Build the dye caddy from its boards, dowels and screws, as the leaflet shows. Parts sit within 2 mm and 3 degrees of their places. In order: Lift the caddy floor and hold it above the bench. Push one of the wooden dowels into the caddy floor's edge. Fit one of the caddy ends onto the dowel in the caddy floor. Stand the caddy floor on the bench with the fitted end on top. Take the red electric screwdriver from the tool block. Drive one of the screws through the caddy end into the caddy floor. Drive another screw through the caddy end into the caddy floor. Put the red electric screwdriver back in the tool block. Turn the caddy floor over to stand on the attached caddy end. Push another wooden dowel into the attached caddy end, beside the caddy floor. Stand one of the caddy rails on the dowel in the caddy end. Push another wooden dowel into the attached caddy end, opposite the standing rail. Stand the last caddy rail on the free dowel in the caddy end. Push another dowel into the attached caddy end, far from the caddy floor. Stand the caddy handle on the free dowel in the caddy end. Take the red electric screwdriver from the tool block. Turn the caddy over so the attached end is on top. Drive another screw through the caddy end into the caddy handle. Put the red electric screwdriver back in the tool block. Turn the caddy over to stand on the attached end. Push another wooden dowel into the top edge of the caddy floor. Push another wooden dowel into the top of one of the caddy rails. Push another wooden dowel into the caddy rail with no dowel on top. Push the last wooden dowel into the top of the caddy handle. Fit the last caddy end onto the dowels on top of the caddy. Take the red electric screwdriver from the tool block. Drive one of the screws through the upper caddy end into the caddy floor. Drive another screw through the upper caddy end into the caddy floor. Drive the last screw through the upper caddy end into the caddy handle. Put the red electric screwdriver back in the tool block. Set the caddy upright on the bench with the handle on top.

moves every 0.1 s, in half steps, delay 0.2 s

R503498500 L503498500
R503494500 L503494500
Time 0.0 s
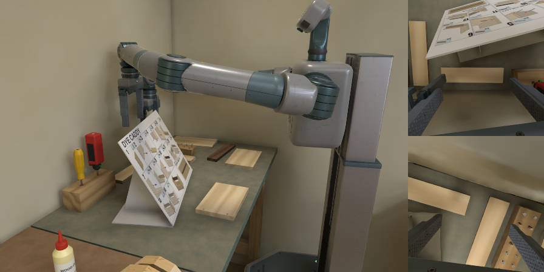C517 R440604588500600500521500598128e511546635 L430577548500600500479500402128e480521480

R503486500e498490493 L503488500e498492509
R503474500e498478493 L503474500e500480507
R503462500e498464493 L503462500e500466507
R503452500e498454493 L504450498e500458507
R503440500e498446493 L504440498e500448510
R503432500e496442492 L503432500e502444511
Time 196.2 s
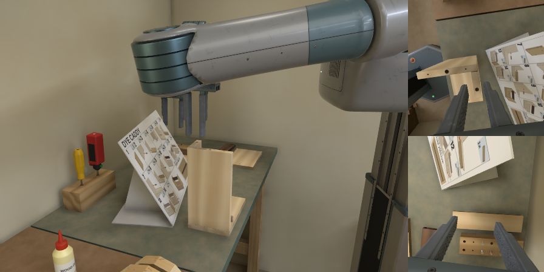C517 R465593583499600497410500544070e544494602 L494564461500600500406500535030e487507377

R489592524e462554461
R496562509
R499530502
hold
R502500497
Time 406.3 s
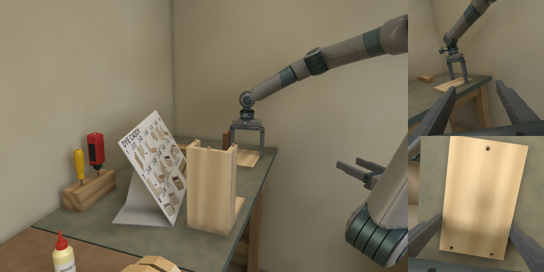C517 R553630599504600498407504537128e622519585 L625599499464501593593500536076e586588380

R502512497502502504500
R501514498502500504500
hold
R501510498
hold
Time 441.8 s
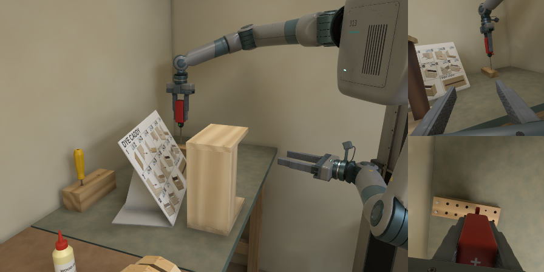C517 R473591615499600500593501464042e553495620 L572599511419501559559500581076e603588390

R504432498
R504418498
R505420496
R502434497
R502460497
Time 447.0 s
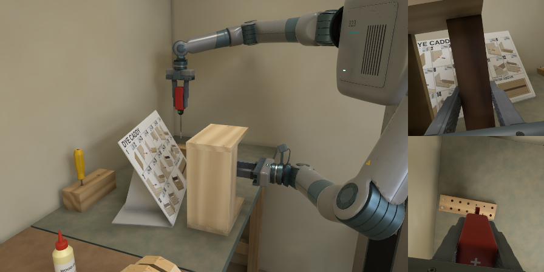C517 R473575615499600500593501464042e557490623 L512600492406500535535500594050e582578387

hold
R504480495
R504464488500498500500
R506436465500490500500
R511418438500482500500
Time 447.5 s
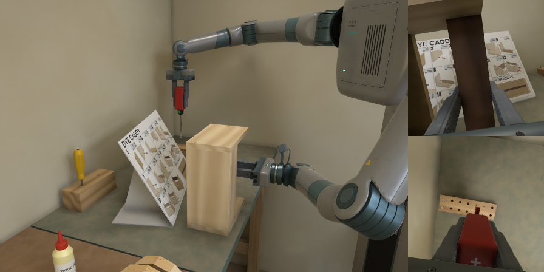C517 R473575615499600500593500464042e557490623 L512600492406500535535500594050e582578387

R516410405500474500500
R520412380500472500500
R521422361498470499500
R522430354498472499500e467474478
R521438351498472499500
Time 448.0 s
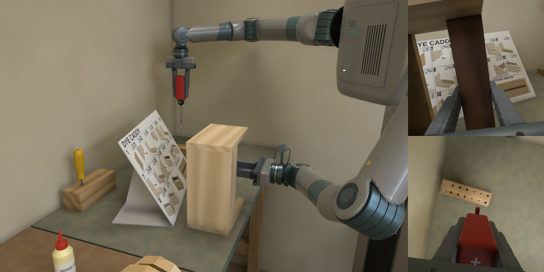C517 R475560601499600500597501477042e558486623 L512600492406500534534500594050e582578387

R521442348498474499500
R522446347498476499500
R523448345498476499500
R525450346500476500500e432470441
R525450346500476500500e429466434
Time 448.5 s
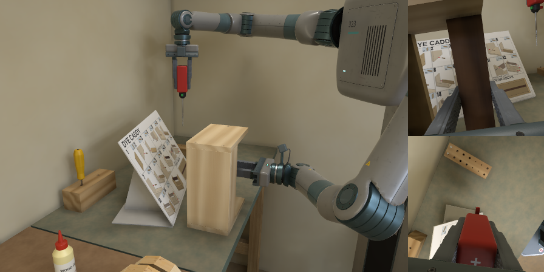C517 R478546569499600499600501497042e549481617 L512600492406500534534500594050e582578387

R523450345500476500500e425464424
R523452345498478499500e425464416
R523452345498478499500
R524452348498478499500
R524452348500476500500
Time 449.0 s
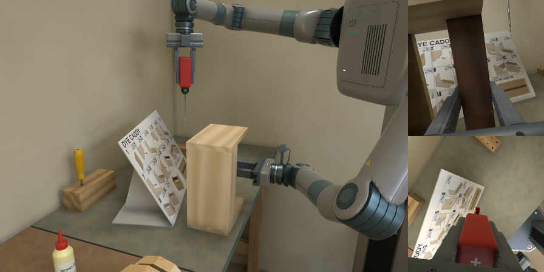C517 R483536535500600500599500515042e534474603 L512600492406500534534500594050e582578387

R524452348500476500500
R524448348499476502500e440464380
R524448348497476500500e449456377
R523444350497476500500
R523444350499474502500
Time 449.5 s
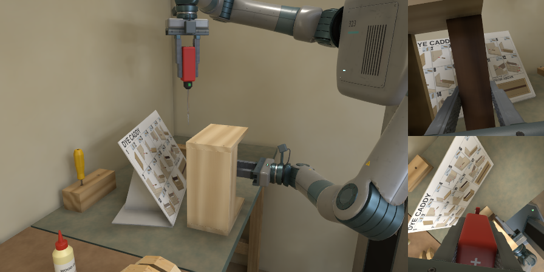C517 R487527502500600500595500533042e519467580 L512600492406500534534500594050e582578387

R523450350499472502500
R523460352500470500500
R522486367500470500500
R518510389500472500500
R515526424499478502500
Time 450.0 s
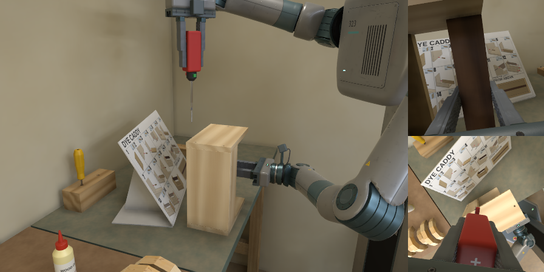C517 R491516469500600500586500551042e511458551 L512600492406500534534500594050e582578388

R508526456e493514462
R506518482497494500500
hold
hold
hold
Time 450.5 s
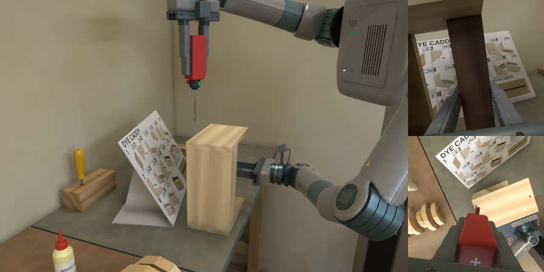C517 R494520452500600500578500563042e508460536 L512600492406500534534500594050e582578388

hold
hold
hold
R503496502
R503498502
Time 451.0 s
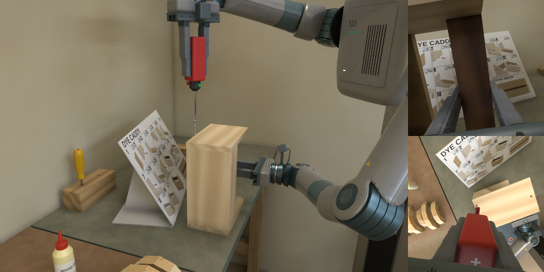C517 R494521452500600499577500564042e508460536 L512600492406500534534500594050e582578388

hold
hold
hold
R504506501
R504516501
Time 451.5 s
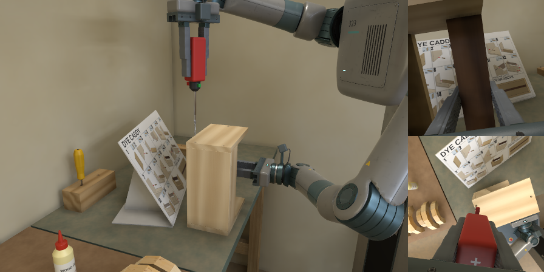C517 R494521452500600499577500563042e508460536 L512600492406500535535500594050e582578388

R504526501
R504528501
R504528501
R504524501
R503514500
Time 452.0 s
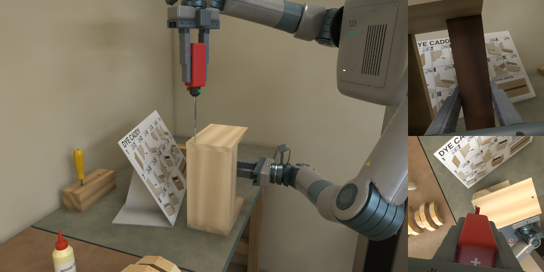C517 R494525453500600499577500563042e508463537 L512600492406500535535500594050e582578388

hold
hold
hold
hold
R503502500
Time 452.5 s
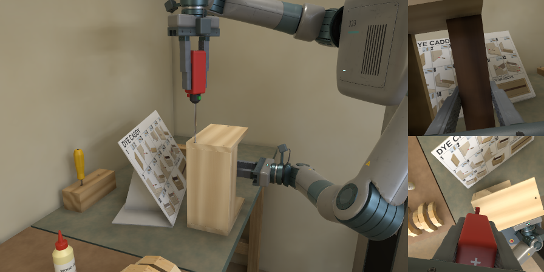C517 R494529453500600499577500563042e507465537 L512600492406500535535500594050e582578388

R503508500
R503512500
R503512500
R503518500
R503524500502502501500
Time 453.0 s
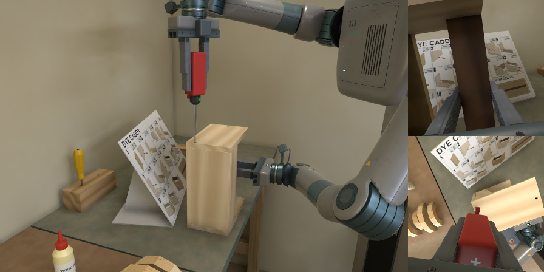C517 R494530453500600499577500563042e507466537 L512600492406500535535500594050e582578388

R503530500
R503534500
R502536501501500498500
R502538501
hold
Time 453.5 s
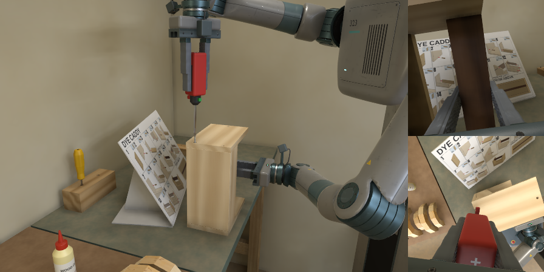C517 R494530452499600499578501563042e507466537 L512600492406500535535500594050e582578388

R502538501
hold
R502538501
hold
hold
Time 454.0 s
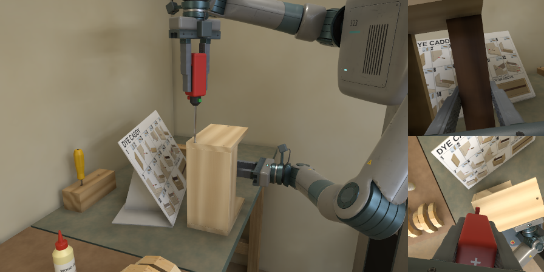C517 R494531452499600499577501564042e507466536 L512600492406500535535500594050e582578387

R502538501
hold
hold
R502538501
hold
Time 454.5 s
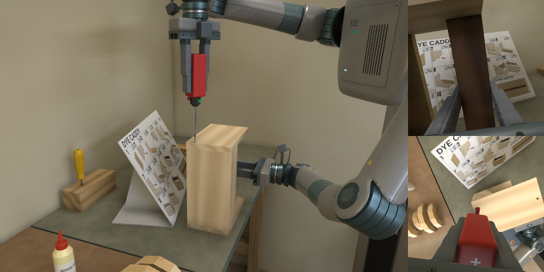C517 R494531452499600499577501564042e507467536 L512600492406500535535500594050e582578387

R502538501
hold
R502538501
hold
R502538501
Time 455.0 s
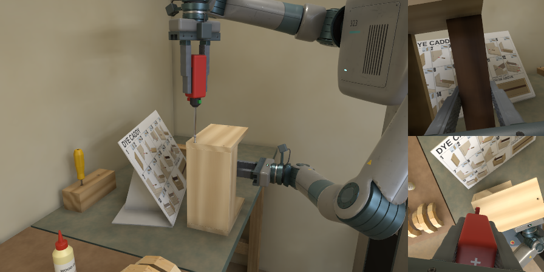C517 R494532452499600499577501564042e507467536 L512600492406500535535500594050e582578387

hold
R503538500
hold
R502538501
R502538501
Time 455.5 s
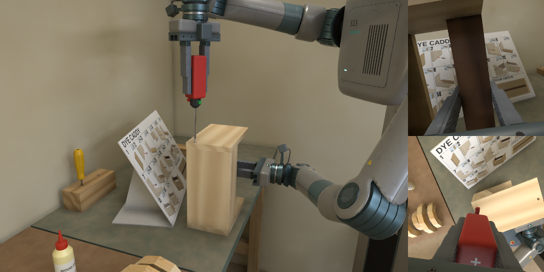C517 R494532452499600499577501564042e507467537 L513600492406500535535500594050e582578387

hold
hold
R502538501
hold
hold
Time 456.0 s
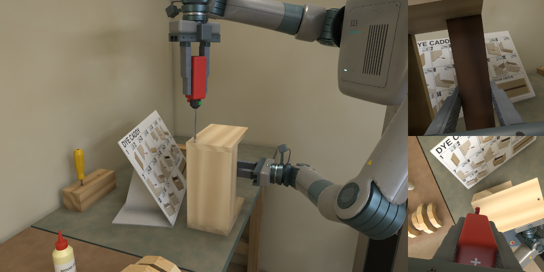C517 R494532452499600499577501564042e507467536 L513600492406500535535500594050e582578387

R502538501
hold
R502538501
hold
R502538501
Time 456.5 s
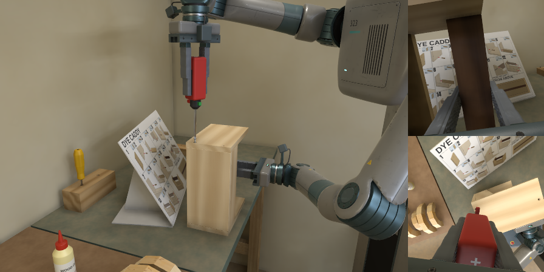C517 R494533452499600499577501564042e506468536 L513600492406500535535500594050e582578387

hold
R502538501
R502538501
R502538501
R502538501
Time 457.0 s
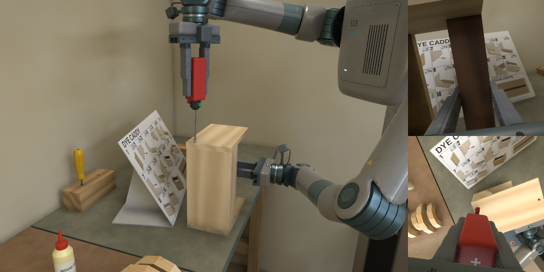C517 R494533452499600499577501564042e506468537 L513600492406500535535500594050e582578387

R502538501
R502540501
hold
hold
hold
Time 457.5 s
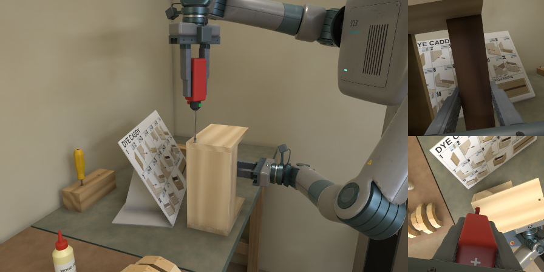C517 R494534452499600499577501564042e506468537 L513600492406500535535500594050e582578387

hold
R502538501
R502538501
R502540501
hold
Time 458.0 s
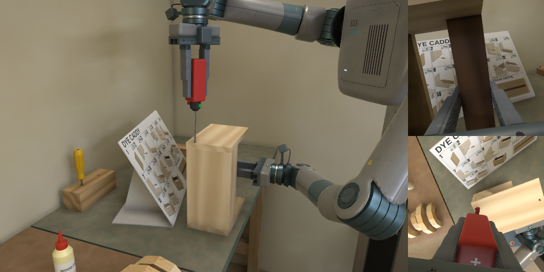C517 R494534452499600499577501564042e506468536 L513600492406500535535500594050e582578387

hold
hold
hold
R502538501
hold
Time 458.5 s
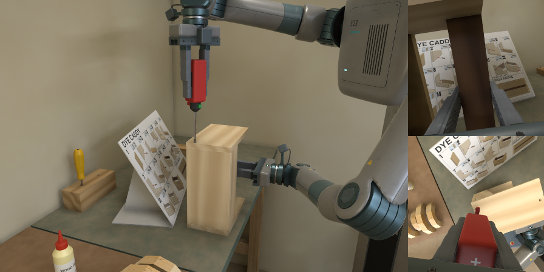C517 R494535452499600499576501564042e506469536 L513600492406500535535500594050e582578387

hold
R502538501
hold
R502538501
R502538501
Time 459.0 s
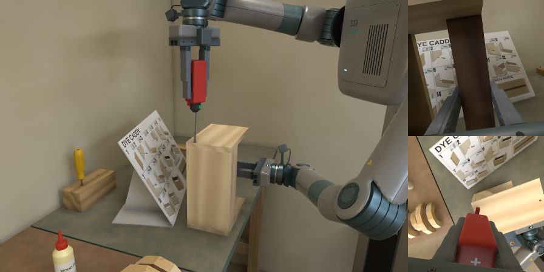C517 R494535452499600499576501565042e506469536 L513600492406500535535500594050e582578387

R502540501
hold
hold
hold
hold
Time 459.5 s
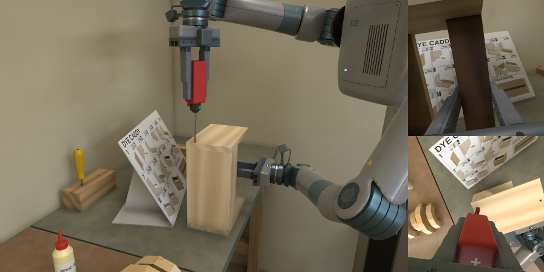C517 R494535452499600499576501565042e506469536 L513600492406500535535500594050e582578387

R502538501
R502540501
hold
hold
hold
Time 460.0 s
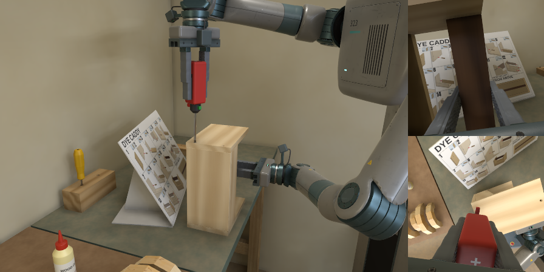C517 R494536452499600499576501565042e506469536 L513600492406500535535500594050e582578387

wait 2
R502524501
R502508501
R502482501500506497500
R500456503
R500436510
R499432522
R492452551502494501500
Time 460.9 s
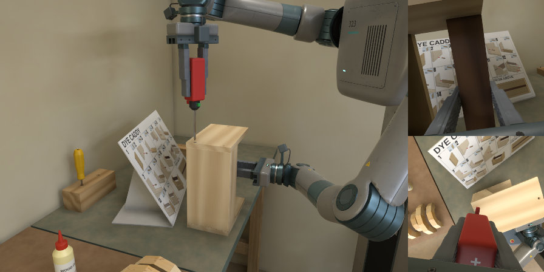C517 R493532452501600499578500562042e506468537 L512600492406500535535500594050e582578387

R481478583502490501500
R467498618502486501500e513508600
R460508640500484500500e520516620
R458512653502484501500e527520625
R458512653502486501500e532524621
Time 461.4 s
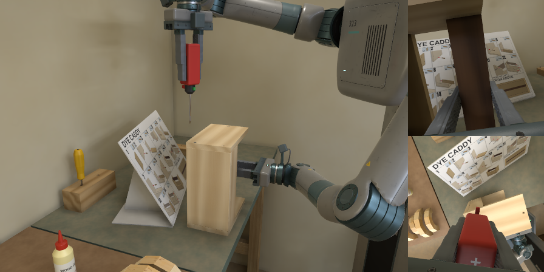C517 R489525468500600500574500567042e508465548 L513600492406500535535500594050e582578387

R458510653503488502500e537526615
R456510652502488501500e543524612
R458510653502488501500e545522601
R458508653502488501500e550520597
R458506653503488502500e550520587
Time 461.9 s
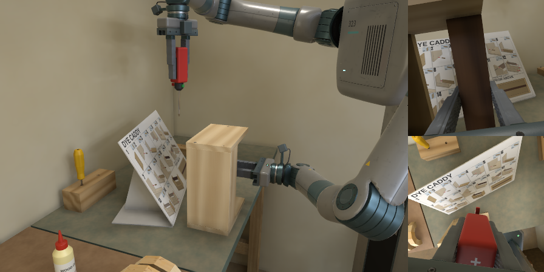C517 R479528502499600500567501575042e516469576 L512600492406500534534500594050e582578387

R458506653503488502500e550522580
R456506652503490502500e549522572
R456508652503490502500e546518562
R457512650502490501500e544518555
R457520650502488501500e538520546
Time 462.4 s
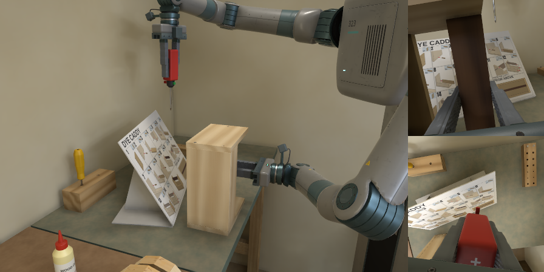C517 R469531537498600500560501580042e528474596 L512600492406500534534500594050e583578387

R459532649503488502500e534520538
R458546646503488502500e526526529
R460556640502490504500e522526524
R460564637502490504500
R461572633502490504500
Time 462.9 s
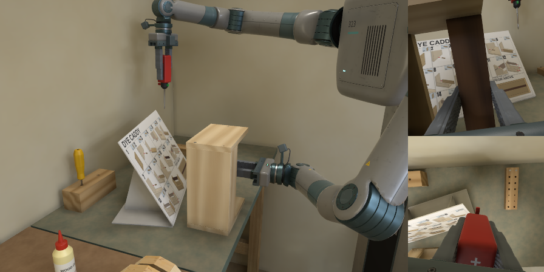C517 R459538570498600501552501585042e536478606 L512600492406500534534500594050e582578387

R463578630503488502500
R464584625503488502500
R466592619503488502500
R467604608505488504500e468544469
R471614596505488504500e461552458
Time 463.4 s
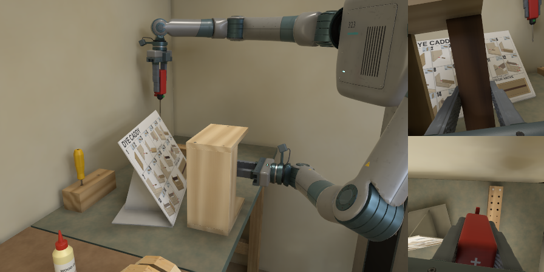C517 R450556600496600501545501589042e538486609 L512600492406501534534500594050e582579387

R477614570504490505500e459558454
R484606548502492504500e460562450 Le493496502
R489582524e466550455
R494558511
R497526500
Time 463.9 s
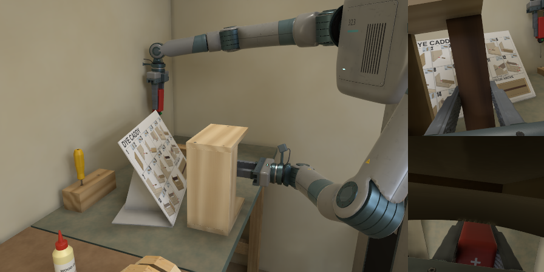C517 R445581618495600502538500593042e532497602 L512600492406500534534500594050e583577387

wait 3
R505494496
hold
R505500496500498500500
R506508495500496500500
R505516494
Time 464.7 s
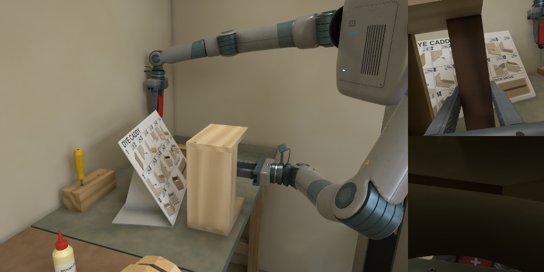C517 R444586619494600502537500593042e529501598 L512600492406501534534500594050e582578387

R505518494
R504516495
R505514496
R505508496
hold
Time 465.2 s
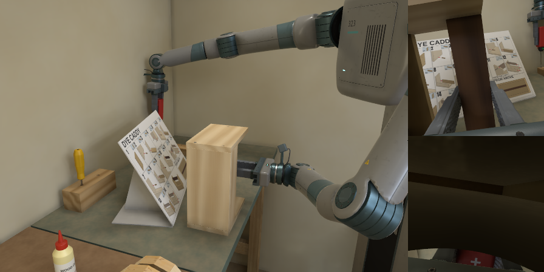C517 R444591619494600502536500593042e529504597 L512600492406500534534500594050e582578387

hold
hold
R504482498
R504460498
R504432498
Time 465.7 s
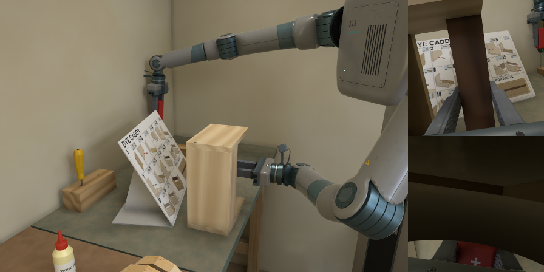C517 R444592618494600502536500593042e529505596 L513600492406501534534500594050e582578387

R507418498
R505420496
R505434496
R504458498
hold
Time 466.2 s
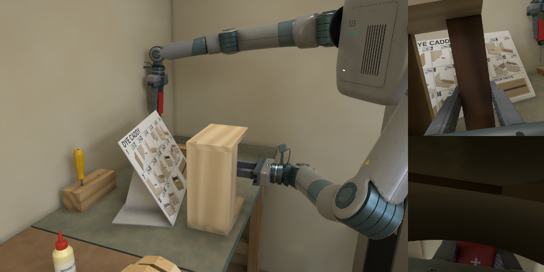C517 R444580619494600502536500593042e531498601 L513600492406501534534500594050e582578387

hold
hold
hold
hold
R505494496
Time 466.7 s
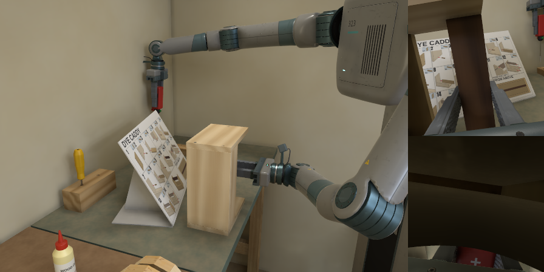C517 R444575619494600502536500593042e531496601 L513600492406501534534500594050e582578387

R505494494
hold
hold
hold
R508478493
R510460487500498500500e504478505
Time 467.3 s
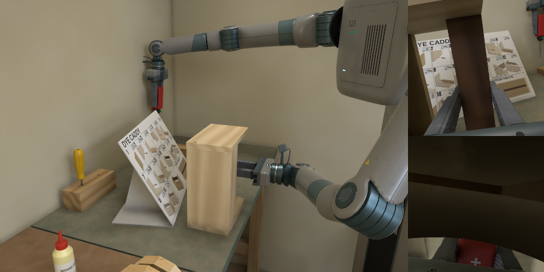C517 R444575618494600502536500593042e531496601 L513600492406501534534500594050e582578387

R517426470500496500500e517460520
R525402446500492500500e526452529
R537390418500490500500e532450534
R546392392500488497500
R553404372500486497500
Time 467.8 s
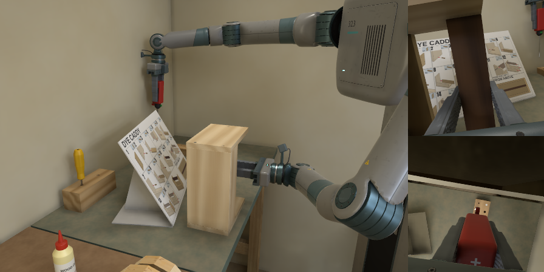C517 R446566614494600502534500594042e535490606 L513600492406501534534500594050e582578387

R557412363498486496500
R559422357498486496500
R561428356498488496500e493476492
R560434353500488497500e488472486
R560438350500488497500e480470477
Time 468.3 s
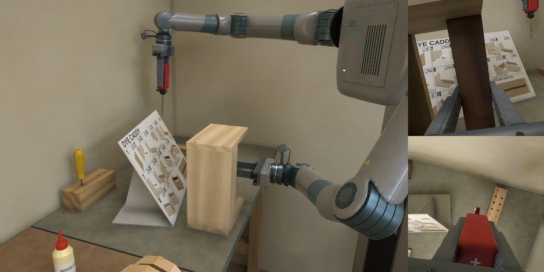C517 R456546588495600502525499597042e541483611 L513600492406500534534500594050e582578387

R561444348498488496500e471472468
R562448347498490496500
R563454345498490496500
R563456345500490497500
R565458344498488499500
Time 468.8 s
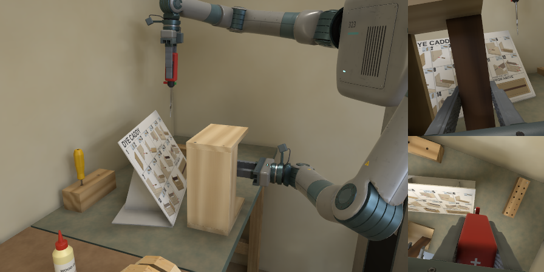C517 R469533556496600502516499599042e538477607 L512600492406501534534500594050e582579387

R565460344498488499500e446470429
R565462344497488498500e442466417
R562462344498490496500e443462410
R563462342498490496500e442462397
R563460342500488497500
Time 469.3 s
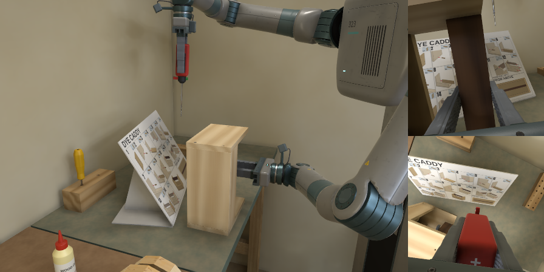C517 R482525523497600501508499600042e527470594 L512600492406501534534500594050e582578387

R563458345498488499500
R565458346498488499500
R565462346498488499500
R563470345500488497500e466468362
R563488345500486497500e473474360
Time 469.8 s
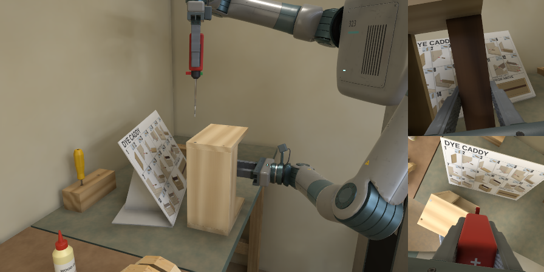C517 R495517489498600501499499600042e516462570 L512600492406500534534500594050e582578388

R562504347498486499500
R559520362497486498500
R551524381497486498500
R538526416497488498500
R524522448
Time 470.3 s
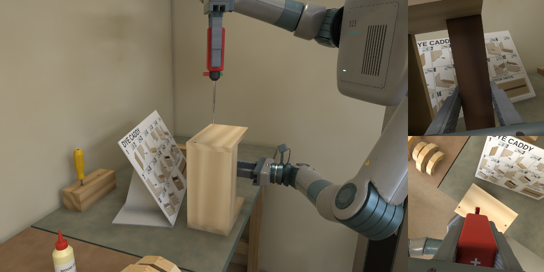C517 R508516456500600501489499599042e509457540 L512600492406500534534500594050e582578388

R511516476
hold
R503498500
hold
hold
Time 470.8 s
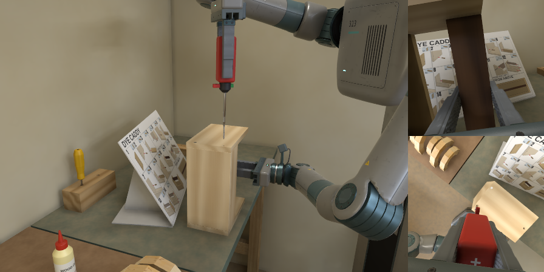C517 R513521444501600500484500599042e508460529 L513600492406500534534500594050e582578388

hold
hold
R502498501
hold
R503498502
